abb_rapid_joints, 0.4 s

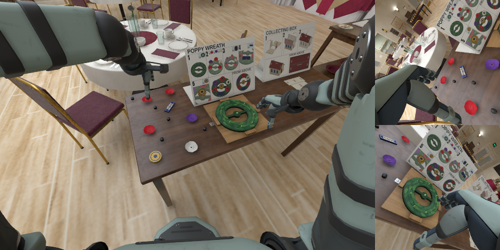R joints 156 -12 -38 124 -38 -3 -10, 471 -301 205, 0 0 -100, 100 0 0, 81, tips 13 -10 103, 18 89 104, 3 90 105, -11 90 102. L joints 152 12 40 97 43 -19 -8, 552 104 287, 0 0 -100, -100 0 0, 81, tips 13 10 103, 18 -89 104, 3 -89 105, -11 -90 102. Torso joints 678. Base. Camera 130 -7 604, 62 -3 -79, -5 -100 0
T_ROB_R: MoveAbsJ [156.1,-11.7,-38.0,123.7,-38.0,-2.8,-9.5], vmax, fine, tool0;
T_ROB_R: g_MoveTo 80.6;
T_ROB_R: Set_thumb [12.5,-10.3,103.3];
T_ROB_R: Set_index [17.8,89.0,104.3];
T_ROB_R: Set_middle [3.3,89.6,105.3];
T_ROB_R: Set_ring [-10.6,89.9,102.2];
T_ROB_L: MoveAbsJ [152.3,11.9,39.6,97.5,43.1,-19.3,-7.6], vmax, fine, tool0;
T_ROB_L: g_MoveTo 80.6;
T_ROB_L: Set_thumb [12.6,10.3,103.3];
T_ROB_L: Set_index [17.7,-89.0,104.3];
T_ROB_L: Set_middle [3.4,-89.5,105.3];
T_ROB_L: Set_ring [-10.6,-90.1,102.1];
Set_torso [677.5];
Set_base [0.0,0.0,0.0];

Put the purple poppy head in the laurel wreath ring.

T_ROB_R: MoveAbsJ [156.3,-11.9,-37.9,123.8,-38.0,-2.7,-9.5], vmax, fine, tool0;
T_ROB_L: MoveAbsJ [152.4,12.1,39.6,97.6,43.1,-19.3,-7.6], vmax, fine, tool0;
Set_base [1.5,-36.4,2.2];
